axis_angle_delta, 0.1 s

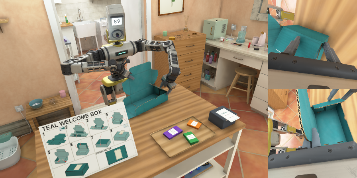R 343 -49 203, -4 71 -70, 100 9 3, 2. L 471 152 90, -45 -2 -89, 89 5 -45, 69. Base. Camera 1406 -639 800, -76 43 -49, 52 85 -6

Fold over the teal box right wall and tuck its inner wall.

right position: 0.2 0.2 -0.9; rotation: -0.15 -0.51 -0.85 1.0; gripper: 0.0
left position: -0.1 -0.7 -0.6; rotation: 0.10 -0.55 0.83 16.8; gripper: 6.8
base: 0.0 0.0 0.0
